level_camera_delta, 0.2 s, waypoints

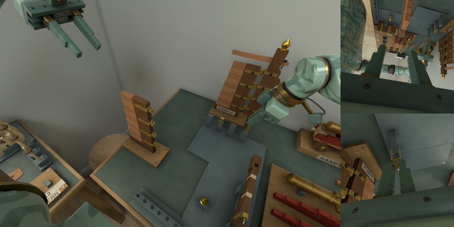R 278 367 328, -26 95 18, -55 1 -84, 10. L -192 128 339, 59 71 -38, 54 0 84, 40. Base. Camera 486, 0 71 70, 100 0 0

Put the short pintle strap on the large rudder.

R499483498500498500490 L500500500 B500500500
